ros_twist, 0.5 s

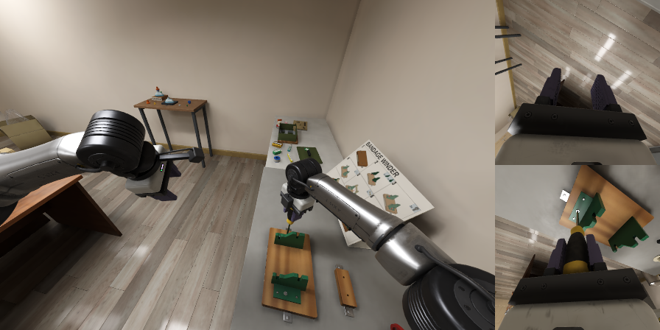R 619 76 187, 0 0 -100, -57 -82 0, 31. L 404 352 369, 39 13 -91, -78 -47 -40, 52. Base. Head 29 37. Camera 236 42 653, 70 38 -60, 48 -88 0

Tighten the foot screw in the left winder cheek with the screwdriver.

right_twist: {linear: {x: 0.002, y: 0.000, z: 0.000}, angular: {x: 0.00, y: 0.01, z: -0.64}}
right_gripper: {position: 0.000}
left_twist: {linear: {x: 0.000, y: 0.000, z: 0.000}, angular: {x: 0.00, y: 0.00, z: 0.00}}
left_gripper: {position: 0.052}
cmd_vel: {linear: {x: 0.000, y: 0.000}, angular: {z: 0.000}}
head: {pan: 0.00, tilt: 0.00}
